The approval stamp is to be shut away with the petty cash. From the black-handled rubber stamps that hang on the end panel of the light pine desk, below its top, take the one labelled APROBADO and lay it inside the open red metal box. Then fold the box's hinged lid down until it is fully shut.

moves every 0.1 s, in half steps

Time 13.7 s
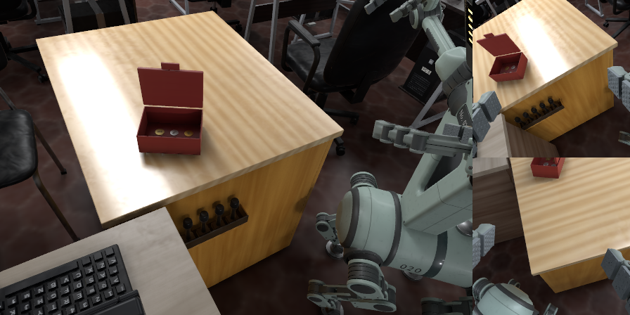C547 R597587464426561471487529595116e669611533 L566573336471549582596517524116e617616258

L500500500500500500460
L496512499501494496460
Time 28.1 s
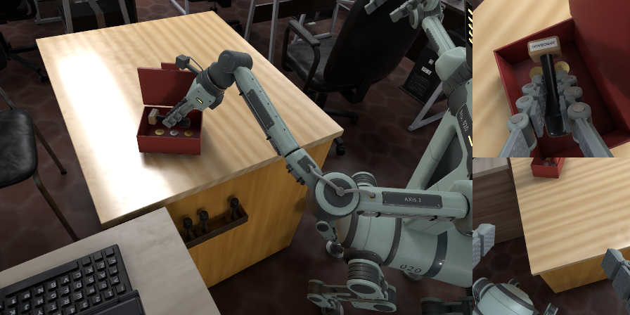C547 R597587464426561471487529595116e669611533 L469645415439578512519500598013e555626344

L502550501
L502542501
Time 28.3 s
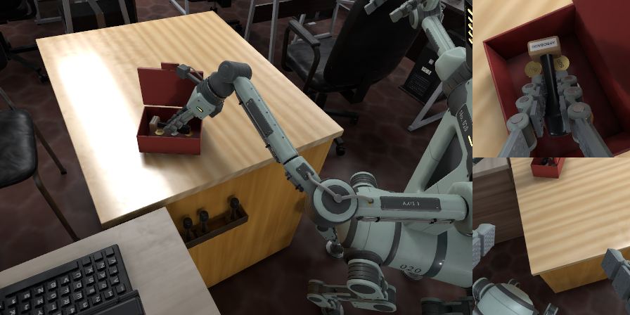C547 R597587464426561471487529595116e669611533 L469651415439578512519500598013e555629343

L501536498500502500519
L500520500
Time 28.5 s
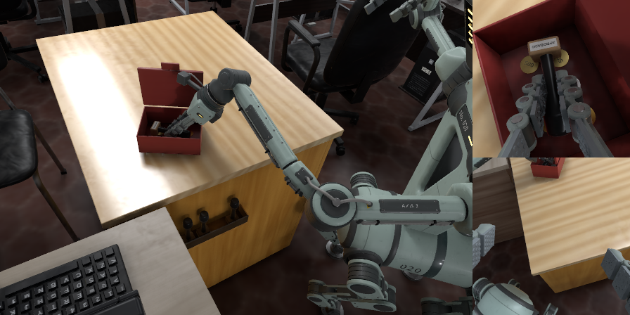C547 R597587464426561471487529595116e669611533 L469655415439578512519500598013e555631342

L500506500500500500500
hold
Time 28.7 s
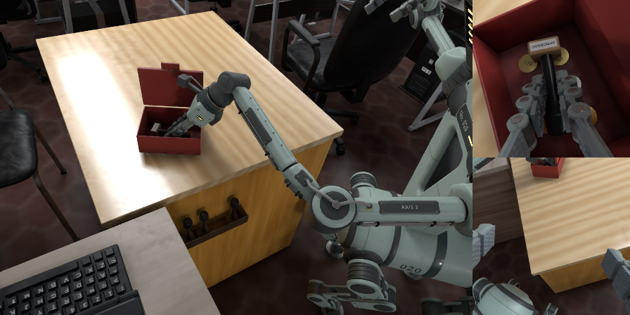C547 R597587464426561471487529595116e669611533 L469656415439578512519500598013e555631341

hold
hold
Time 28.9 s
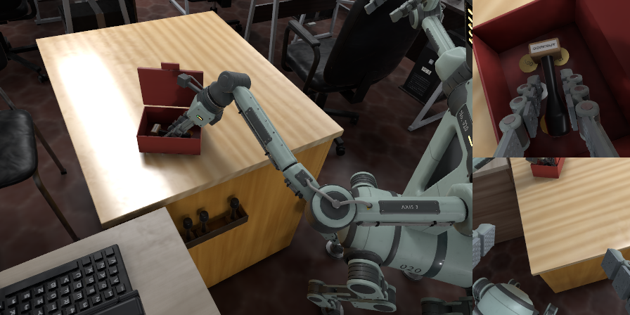C547 R597587464426561471487529595116e669611533 L469656415439578512519500598030e555631341

hold
hold
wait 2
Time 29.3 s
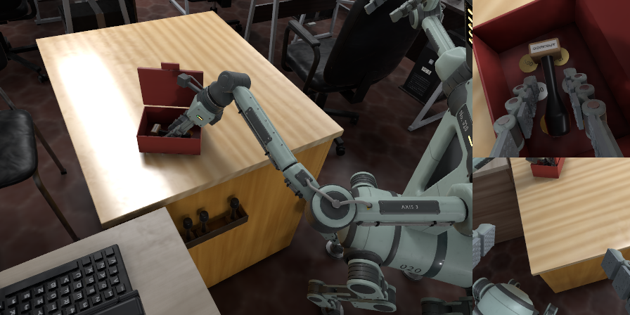C547 R597587464426561471487529595116e669611533 L469656415439578512519500598033e555631342

L500470500
L500438500
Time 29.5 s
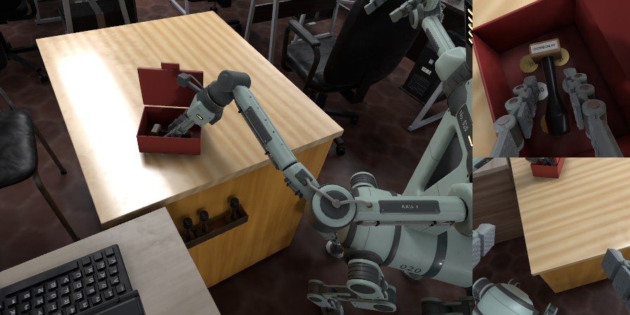C547 R597587464426561471487529595116e669611533 L469654415439578512519500598033e555630342

L502412501
L502402501500500500467e499454519
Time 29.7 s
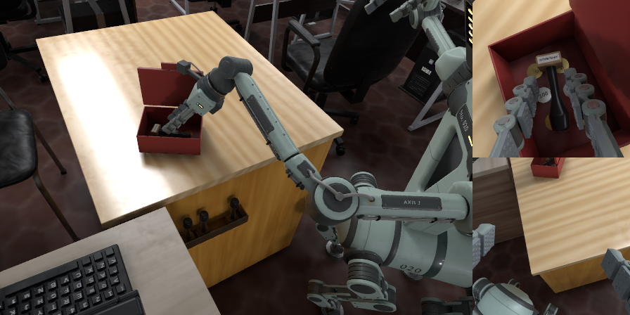C547 R597587464426561471487529595116e669611533 L469644415439578512519500598033e555625343

L504394500501500503500
L507392498500500504500
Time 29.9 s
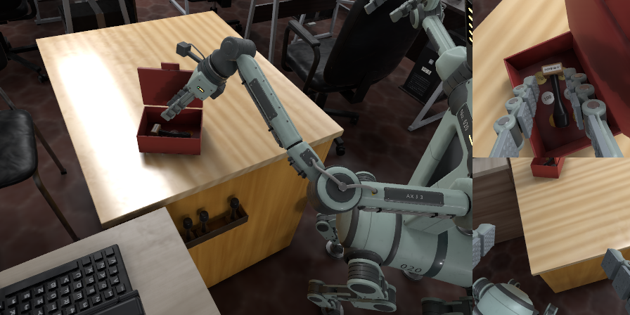C547 R597586464426561471487529595116e670611533 L470632415438577513519500598033e554620345

L510392497500500506500
L511392500502502507500
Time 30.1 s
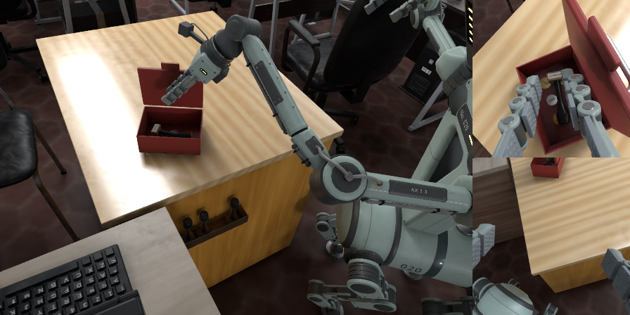C547 R597587464426561471487529595116e670611533 L470620415436576513519500598021e555613346

L514394509502502507500
L518402522502500507500
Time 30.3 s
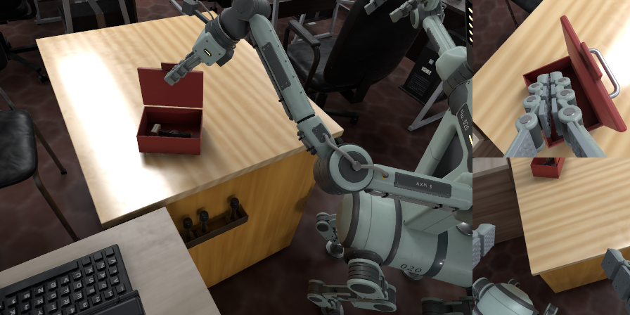C547 R597587464426561472487528595116e670611533 L472609415435574514520500598000e556607348

L526432550502500507500
L531466576500500506500
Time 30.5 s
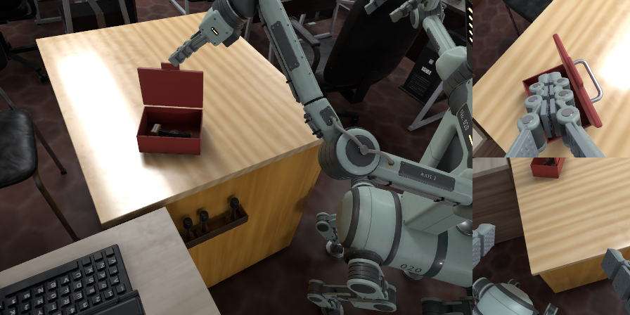C547 R598586464426561472487528595116e670611533 L475600420433573514520499598000e557602352

L532492591
L531504588501500503500
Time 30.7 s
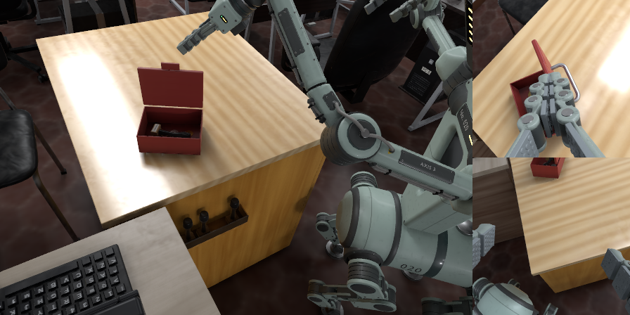C547 R597587464426561472487528595116e669611533 L478599430432572514520500598000e559599360

L523530564501500503500
L513552535
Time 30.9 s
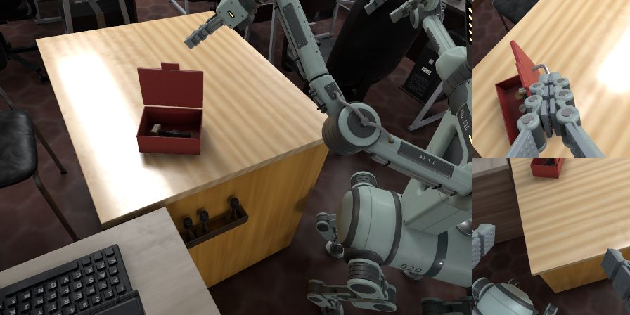C547 R598587464426561472487529595116e669611533 L481601438431571514520500598000e560600364

L504564506
L502560484
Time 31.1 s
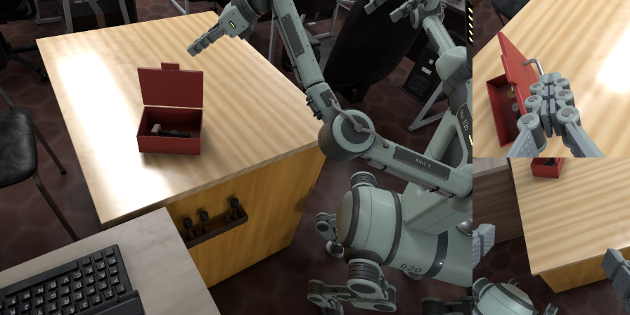C547 R597587464426561471487529595116e670611533 L482608439431571514520500598000e558605363

L501540458e485546449
L499520440
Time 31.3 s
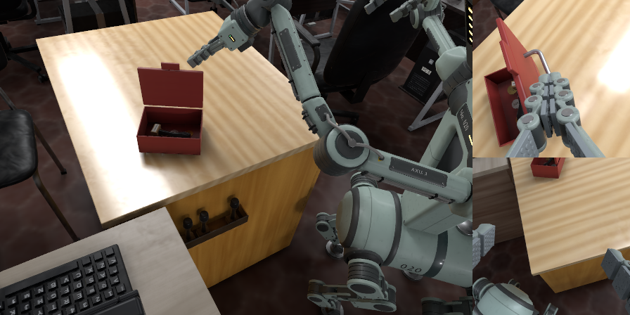C547 R597587464426561471487529595116e669611533 L482613435431571514520500598000e556610357

L499512434
L499514434500500500500
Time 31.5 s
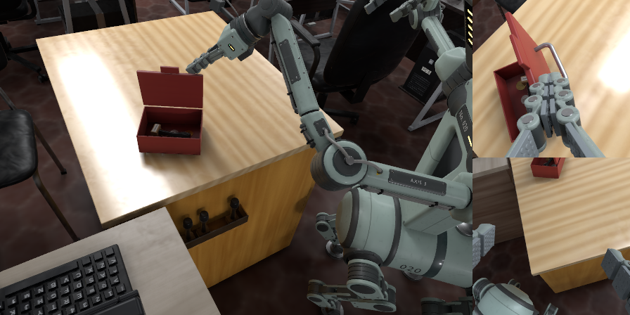C547 R597586464426561471487529595116e669611533 L482615428431571515521500598000e555612351

L499522434
L498528437
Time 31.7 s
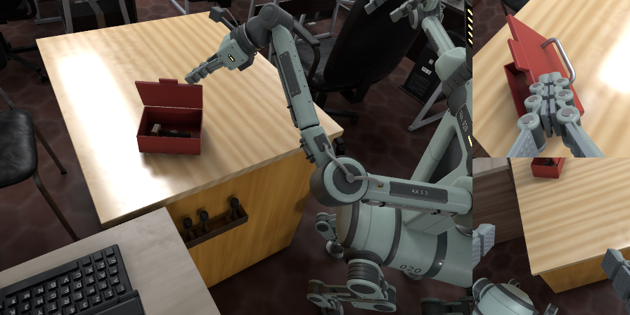C547 R597586464426561471487529595116e669611533 L482617420430570515521500598000e555615343

L499538444
L500544449
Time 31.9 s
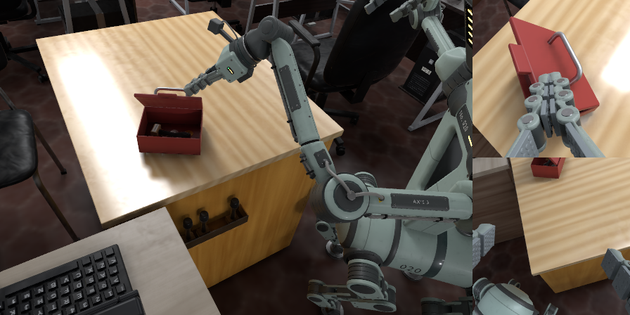C547 R597586464426561471487529595116e669611533 L482621414430570515521500598000e555619337

L500552455
L499554463
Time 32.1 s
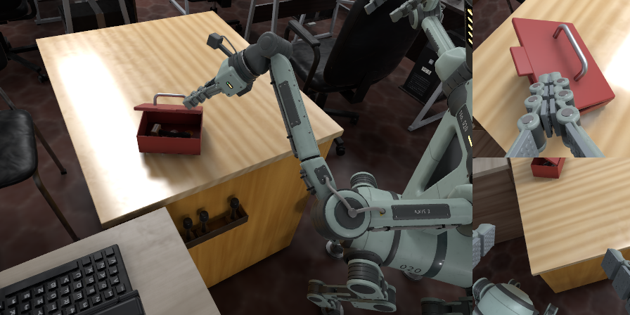C547 R597586464426561471487529595116e669611533 L482626409430570515521500598000e555623331

L500552472
L501544481
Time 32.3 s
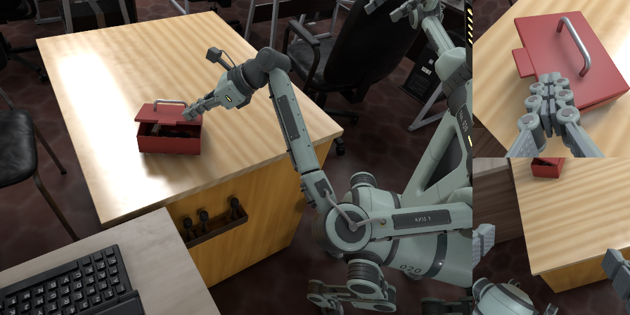C547 R597587464426561471487529595116e669611533 L482632406431570515521500598000e556626327

L500536489
L498532493
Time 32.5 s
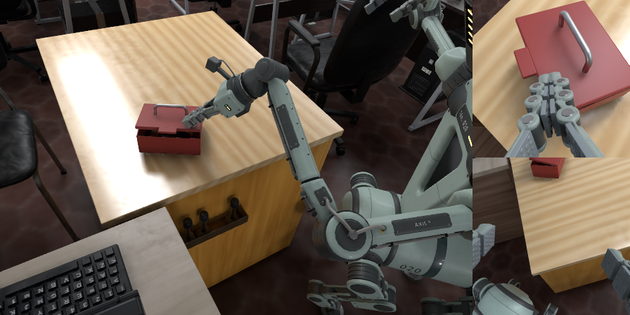C547 R597586464426561471487529595116e669611533 L482636405431571515521500598000e556629325

L500526496
L501522498
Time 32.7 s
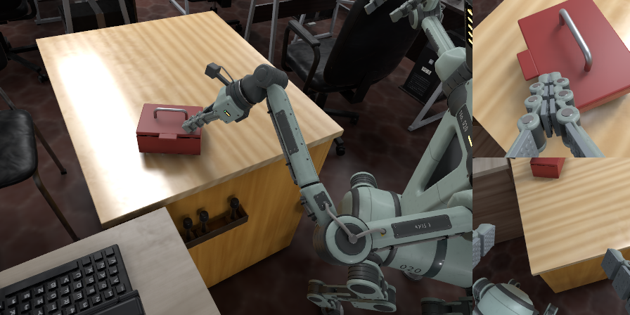C547 R597587464426561471487529595116e669611533 L482639404431571515521500598000e557630324

L501512498
hold
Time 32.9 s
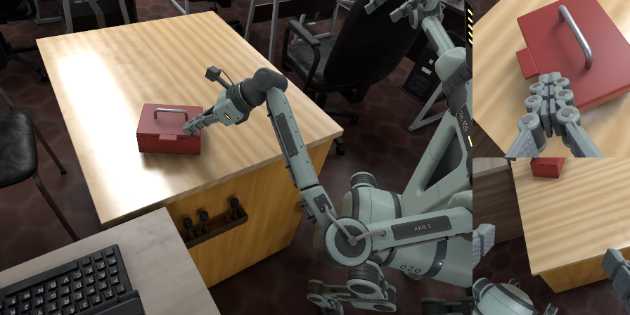C547 R597586464426561471487529595116e669611533 L482641404431571515521500598000e557631324

hold
L502470501500500500540
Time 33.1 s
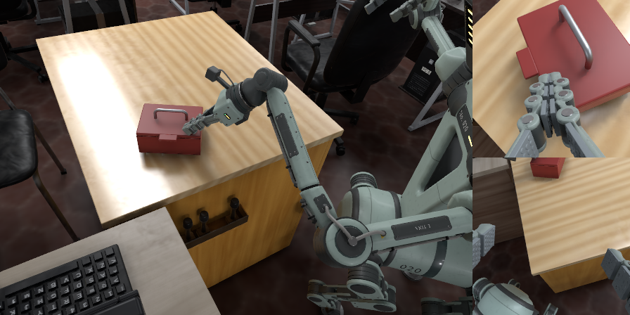C547 R597586464426561471487529595116e669611533 L482641404431570515521500598000e557631324

L506438500500500500540
L518410496500500500540
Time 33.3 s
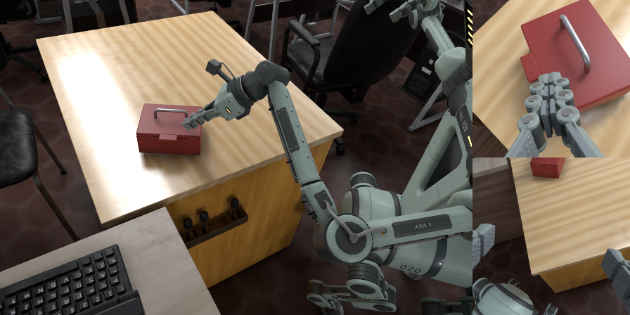C547 R597587464426561471487529595116e669611533 L483634404431570515521500598000e556628325

L531404492500500500540
L536406494500500500540
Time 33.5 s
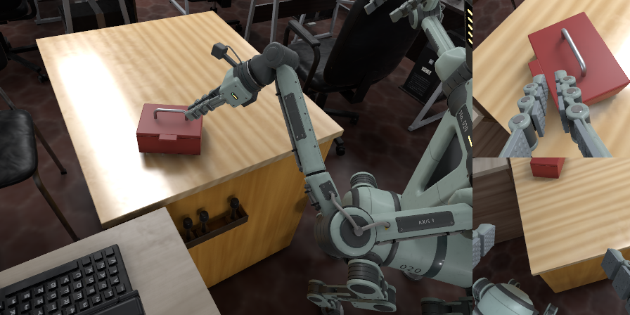C547 R597587464426561471487529595116e669611533 L485626403431571515521500598011e556623325

L534414494500500500540
L527434495500500500540
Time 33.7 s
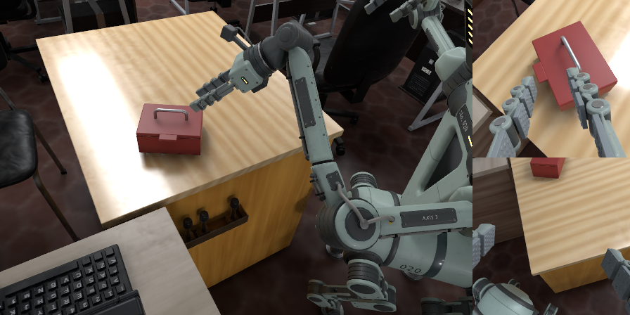C547 R597587464426561471487529595116e669611533 L490614402431570515521500598040e556618326

L518452496500500500540
L510476497498500499540
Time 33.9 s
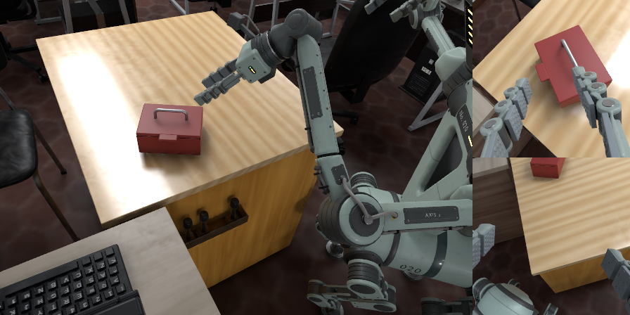C547 R597587464426561471487529595116e669611533 L492609402431570515521500598057e556614326

L503492499500500500540
L500500500500500500540
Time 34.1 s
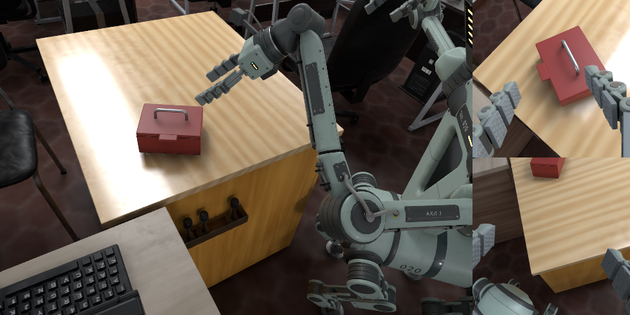C547 R597587464426561471487529595116e669611533 L492607402431570515521500598084e556614326

L500502500500500500532
hold
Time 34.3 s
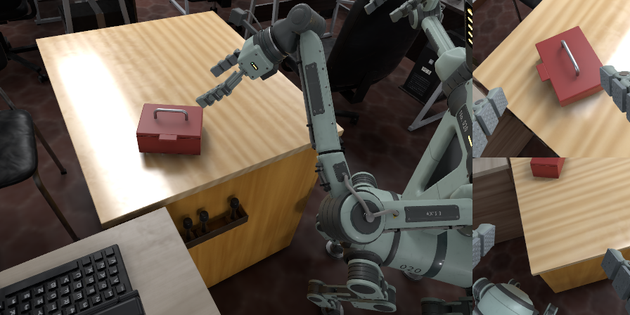C547 R597587464426561471487529595116e669611533 L493607402431570515521500598111e556614326

hold
L498500499
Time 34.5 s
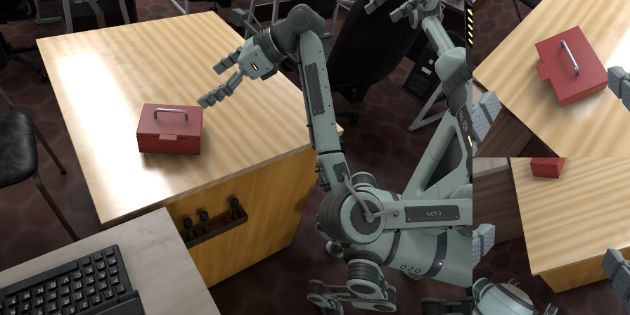C547 R597587464426561471487529595116e669611533 L493608402431570515521500598116e556614326

hold
hold
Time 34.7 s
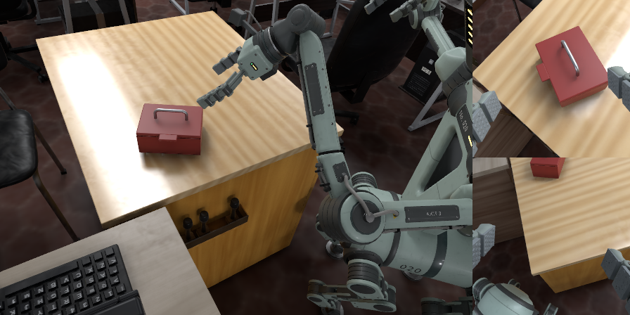C547 R597587464426561471487529595116e669611533 L492608402431570515521500598116e556614326

hold
hold
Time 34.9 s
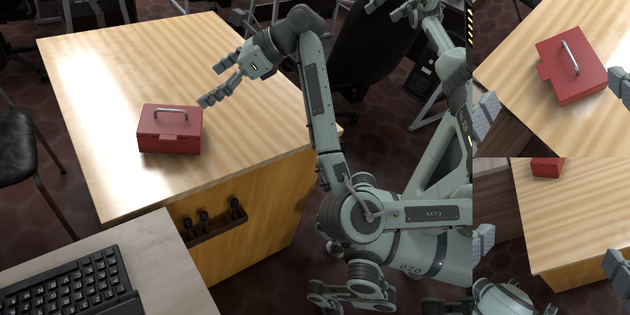C547 R597587464426561471487529595116e669611533 L492608402431570515521500598116e556614326

hold
hold
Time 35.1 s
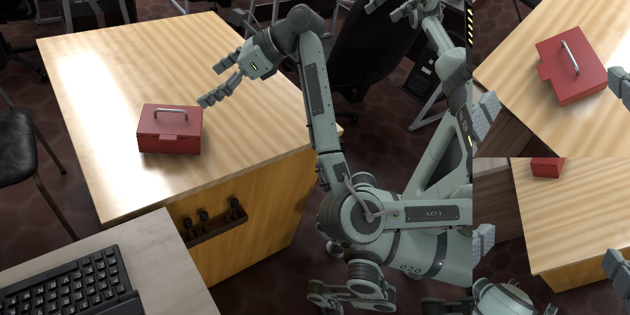C547 R597587464426561471487529595116e669611533 L492608402431570515521500598116e556614326

hold
hold
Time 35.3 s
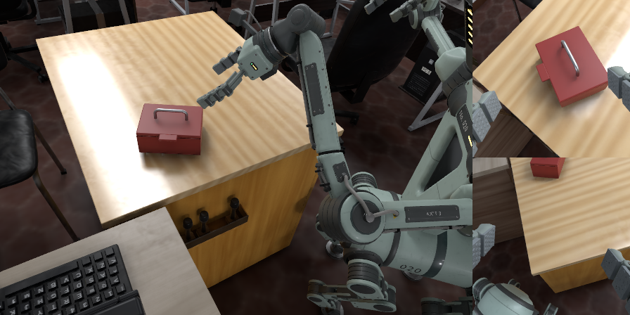C547 R597587464426561471487529595116e669611533 L492608402431570515521500598116e556614326

done
